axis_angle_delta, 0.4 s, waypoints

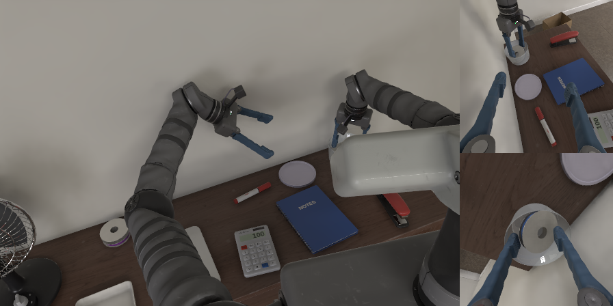R 764 -233 861, 16 2 -99, 58 80 11, 66. L 682 50 1035, -2 -77 -64, -94 23 -26, 112. Camera -139 200 1677, 77 -3 -64, -16 -98 -14

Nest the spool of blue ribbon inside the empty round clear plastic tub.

right position: -0.1 -0.1 0.8; rotation: -0.58 -0.81 -0.03 0.2
left position: 0.0 0.0 0.0
